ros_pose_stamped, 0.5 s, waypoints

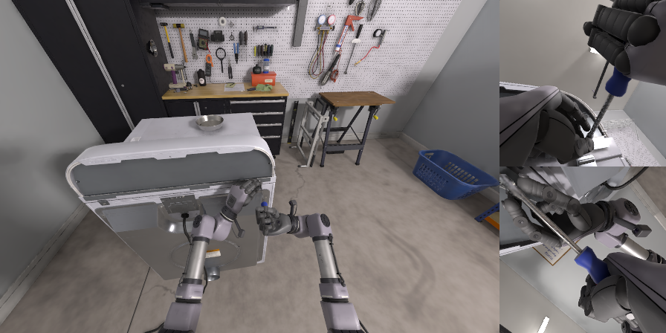R 549 -35 962, -17 32 93, -5 94 -33, 0, tips 19 62 108, 21 40 65, 5 37 65, -11 33 55, -27 36 49. L 695 -31 903, 70 -71 -4, -3 3 -100, 6, tips 16 -37 124, 22 -62 125, 5 -55 125, -11 -37 59, -27 -36 54. Base. Head 0 40. Camera 242 1 1385, 76 0 -65, 0 -100 0
right_pose: {position: {x: 0.5486, y: -0.0354, z: 0.9617}, orientation: {x: -0.166, y: -0.078, z: 0.039, w: 0.982}}
right_gripper: {position: 0.0000}
right_thumb: {thumb_x: 0.0192, thumb_y: 0.0624, thumb_z: 0.1084}
right_index: {index_x: 0.0214, index_y: 0.0396, index_z: 0.0651}
right_middle: {middle_x: 0.0050, middle_y: 0.0371, middle_z: 0.0652}
right_ring: {ring_x: -0.0109, ring_y: 0.0326, ring_z: 0.0546}
right_little: {little_x: -0.0269, little_y: 0.0358, little_z: 0.0493}
left_pose: {position: {x: 0.6955, y: -0.0306, z: 0.9028}, orientation: {x: -0.274, y: 0.666, z: -0.642, w: 0.263}}
left_gripper: {position: 0.0065}
left_thumb: {thumb_x: 0.0159, thumb_y: -0.0371, thumb_z: 0.1244}
left_index: {index_x: 0.0218, index_y: -0.0625, index_z: 0.1254}
left_middle: {middle_x: 0.0050, middle_y: -0.0547, middle_z: 0.1248}
left_ring: {ring_x: -0.0112, ring_y: -0.0372, ring_z: 0.0589}
left_little: {little_x: -0.0268, little_y: -0.0360, little_z: 0.0544}
base: {forward: 0.0000, left: 0.0000, turn_left: 0.000}
head: {pan: 0.001, tilt: 0.698}

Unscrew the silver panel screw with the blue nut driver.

right_pose: {position: {x: 0.5510, y: 0.0043, z: 0.9184}, orientation: {x: -0.607, y: -0.157, z: 0.047, w: 0.777}}
right_thumb: {thumb_x: 0.0252, thumb_y: 0.0834, thumb_z: 0.0894}
right_index: {index_x: 0.0214, index_y: 0.0415, index_z: 0.0596}
right_middle: {middle_x: 0.0050, middle_y: 0.0398, middle_z: 0.0617}
right_ring: {ring_x: -0.0119, ring_y: 0.0402, ring_z: 0.0623}
right_little: {little_x: -0.0274, little_y: 0.0384, little_z: 0.0592}
left_pose: {position: {x: 0.7000, y: -0.0342, z: 0.9049}, orientation: {x: -0.272, y: 0.666, z: -0.643, w: 0.263}}
left_gripper: {position: 0.0083}
left_thumb: {thumb_x: 0.0160, thumb_y: -0.0393, thumb_z: 0.1239}
left_index: {index_x: 0.0220, index_y: -0.0624, index_z: 0.1254}
left_middle: {middle_x: 0.0050, middle_y: -0.0624, middle_z: 0.1282}
left_ring: {ring_x: -0.0107, ring_y: -0.0365, ring_z: 0.0595}
left_little: {little_x: -0.0270, little_y: -0.0353, little_z: 0.0549}
